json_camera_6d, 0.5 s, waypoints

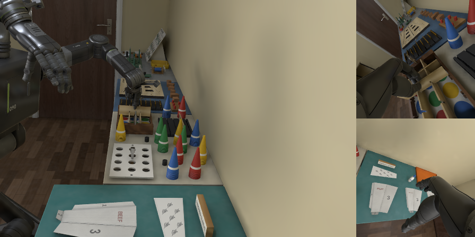R -313 -89 785, -10 92 38, 94 21 -26, 96, tips 15 -12 123, 21 106 124, 4 106 125, -13 107 122, -28 104 102. L -215 -62 1643, -14 87 48, 10 49 -86, 0, tips 15 -41 124, 24 -54 126, 7 -54 125, -10 -43 55, -22 -42 51. Base. Camera 680, 10 -92 -38
{"right": {"position": [-0.313, -0.089, 0.785], "rotation": [0.320, -0.331, 0.888, 0.942, 0.209, -0.262], "gripper": 0.096, "thumb": [0.015, -0.012, 0.123], "index": [0.021, 0.106, 0.124], "middle": [0.004, 0.106, 0.125], "ring": [-0.013, 0.107, 0.122], "little": [-0.028, 0.104, 0.102]}, "left": {"position": [-0.215, -0.062, 1.643], "rotation": [0.985, 0.075, 0.158, 0.100, 0.495, -0.863], "gripper": 0.000, "thumb": [0.015, -0.041, 0.124], "index": [0.024, -0.054, 0.126], "middle": [0.007, -0.054, 0.125], "ring": [-0.010, -0.043, 0.055], "little": [-0.022, -0.042, 0.051]}, "base": [0.000, 0.000, 0.000]}

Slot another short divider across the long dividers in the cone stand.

{"right": {"position": [-0.313, -0.089, 0.785], "rotation": [0.320, -0.331, 0.888, 0.942, 0.209, -0.261], "gripper": 0.096, "thumb": [0.015, -0.012, 0.123], "index": [0.021, 0.106, 0.124], "middle": [0.004, 0.106, 0.125], "ring": [-0.013, 0.107, 0.122], "little": [-0.028, 0.104, 0.102]}, "left": {"position": [-0.215, -0.057, 1.645], "rotation": [0.983, 0.080, 0.165, 0.105, 0.494, -0.863], "gripper": 0.000, "thumb": [0.018, -0.063, 0.115], "index": [0.022, -0.045, 0.122], "middle": [0.006, -0.044, 0.120], "ring": [-0.010, -0.043, 0.055], "little": [-0.021, -0.042, 0.051]}, "base": [0.000, 0.000, 0.000]}
